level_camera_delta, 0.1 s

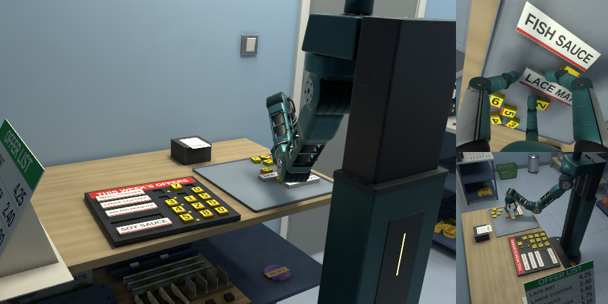R 243 555 1523, 0 100 0, -85 0 -52, 52, tips 0 -34 152, 30 17 152, -30 17 153. Base. Camera 1377, 2 32 95, 100 -5 0

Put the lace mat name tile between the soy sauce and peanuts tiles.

R499508499500500500499i500500500m500500500 B500500500
